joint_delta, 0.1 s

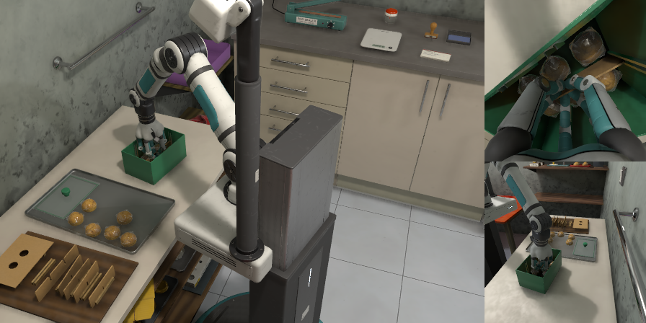R joints 16 44 93 -3 47 -18, 592 -157 55, -10 -1 -100, 99 8 -10, 9, tips 0 -11 146, 13 -5 146, 7 11 146, -8 11 146, -13 -5 146. Torso joints 648. Base. Camera -548 920 1223, 45 -65 -62, -82 -57 0

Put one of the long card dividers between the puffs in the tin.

R498505493497509504491t500500500i497502498m499497498r501498499l503501498 B500500500
